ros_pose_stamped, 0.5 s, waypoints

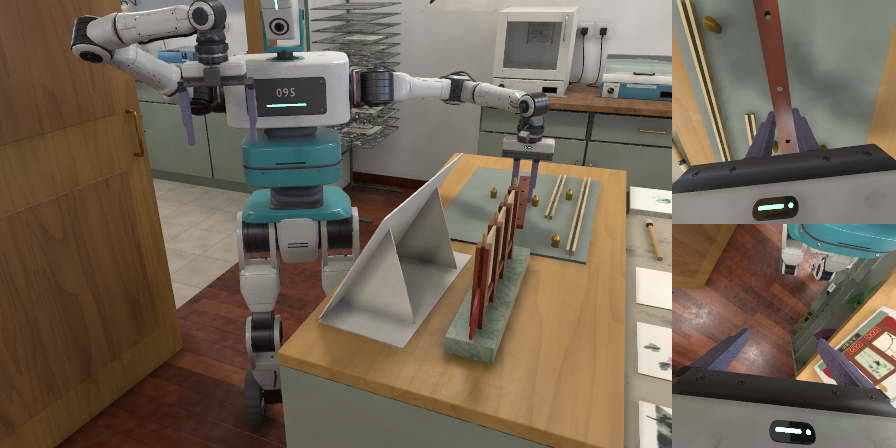R 346 -136 328, 0 0 -100, 0 100 0, 128. L 141 639 68, -1 -1 -100, -38 -92 1, 31. Base. Camera 1552 88 663, -91 2 -42, 3 100 -3
right_pose: {position: {x: 0.3459, y: -0.1355, z: 0.3279}, orientation: {x: 0.000, y: 1.000, z: 0.001, w: 0.001}}
right_gripper: {position: 0.1280}
left_pose: {position: {x: 0.1410, y: 0.6393, z: 0.0682}, orientation: {x: 0.981, y: -0.195, z: -0.002, w: 0.004}}
left_gripper: {position: 0.0311}
base: {forward: 0.0000, left: 0.0000, turn_left: 0.000}

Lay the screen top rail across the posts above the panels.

right_pose: {position: {x: 0.3464, y: -0.1354, z: 0.3273}, orientation: {x: 0.000, y: 1.000, z: 0.001, w: 0.000}}
left_pose: {position: {x: 0.3277, y: 0.6381, z: 0.1115}, orientation: {x: 0.977, y: -0.212, z: -0.003, w: 0.002}}
left_gripper: {position: 0.0004}
